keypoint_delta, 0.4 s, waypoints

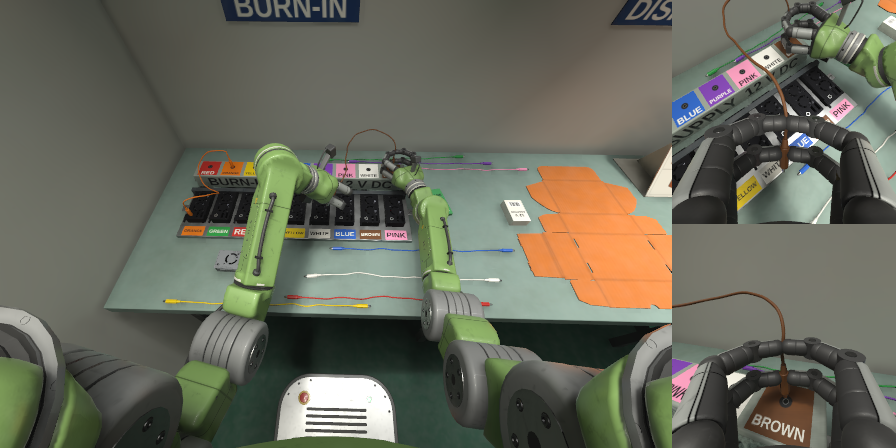R 186 597 688, -29 3 96, 96 2 29, 0, tips 18 -7 130, 18 5 130, -18 9 128, -18 -10 128. L 2 536 477, 42 77 49, 75 0 -66, 0, tips 18 7 130, 18 -4 130, -18 -9 129, -18 11 129. Base. Camera 709, 0 82 57, 100 0 0

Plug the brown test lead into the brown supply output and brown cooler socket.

R500512500496500499504500501t500518486i500473478m500475482r500525482 L500501500501500500501499501t500484487i500526478m500525481r500474482 B500500500
